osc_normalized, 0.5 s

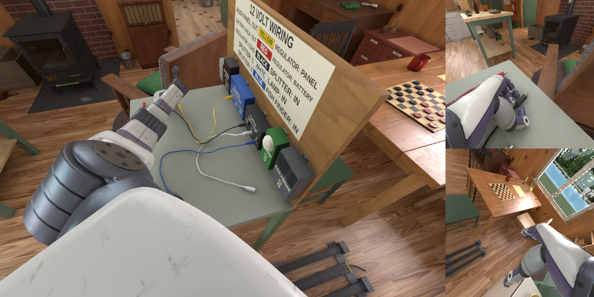R 428 -489 559, 0 0 -100, 100 0 0, 96, tips 15 -12 123, 21 106 124, 4 106 125, -13 107 122, -28 104 102. L 475 816 -3, 38 37 -85, 70 -72 0, 13, tips 18 -27 106, 18 -66 108, 6 -44 74, -10 -40 66, -22 -39 60. Base. Head 44 52. Camera 104 51 617, 44 43 -79, 69 -72 0

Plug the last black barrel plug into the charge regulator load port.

[0.000, 0.000, 0.000, 0.000, 0.000, 0.000, -1.00, 0.000, 0.000, 0.000, 0.000, 0.000, 0.000, 0.000, 0.000, 0.000, 0.000, 0.000, 0.000, 0.000, 0.000, 0.000, 0.000, 0.000, 0.000, 0.000, 0.000, 0.000, 0.93, 0.004, -0.030, -0.001, 0.004, 0.043, 0.001, 0.000, 0.000, 0.000, 0.000, 0.000, 0.000, 0.000, 0.000, 0.000, 0.000, 0.000, 0.000, 0.000, 0.000]
